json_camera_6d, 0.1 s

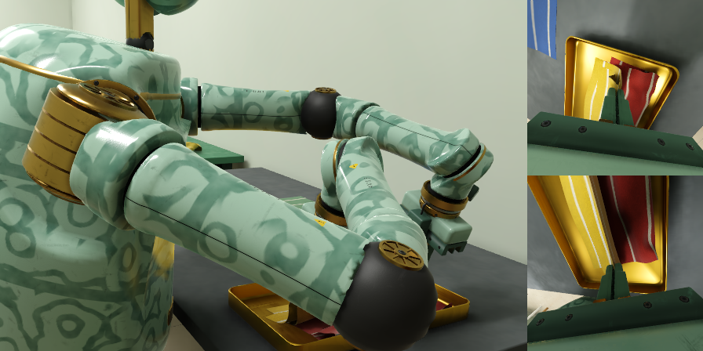R 77 168 844, -19 86 48, 44 51 -74, 2. L 247 153 938, -20 85 49, 45 52 -72, 2. Base. Camera 400, 3 -98 -20
{"right": {"position": [0.077, 0.168, 0.844], "rotation": [0.877, -0.068, 0.475, 0.439, 0.513, -0.738], "gripper": 0.002}, "left": {"position": [0.247, 0.153, 0.938], "rotation": [0.870, -0.074, 0.487, 0.449, 0.525, -0.723], "gripper": 0.002}, "base": [0.000, 0.000, 0.000]}

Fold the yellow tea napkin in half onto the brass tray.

{"right": {"position": [0.084, 0.184, 0.833], "rotation": [0.877, -0.068, 0.475, 0.429, 0.555, -0.713], "gripper": 0.003}, "left": {"position": [0.255, 0.167, 0.928], "rotation": [0.875, -0.082, 0.478, 0.437, 0.560, -0.703], "gripper": 0.003}, "base": [0.000, 0.000, 0.000]}
